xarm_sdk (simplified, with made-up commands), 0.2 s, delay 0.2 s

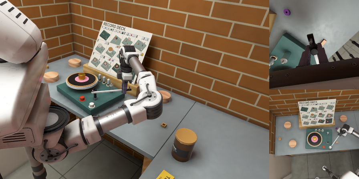R 556 405 142, -5 -2 -100, 2 -100 2, 20. Base. Camera 370 -495 719, 23 82 -52, 97 -22 8
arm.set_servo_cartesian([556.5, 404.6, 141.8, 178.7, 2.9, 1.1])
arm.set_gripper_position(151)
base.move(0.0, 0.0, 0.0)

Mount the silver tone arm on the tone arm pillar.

arm.set_servo_cartesian([529.7, 469.9, 141.6, 179.1, 3.9, 18.2])
arm.set_gripper_position(0)
base.move(0.1, 0.2, 0.0)
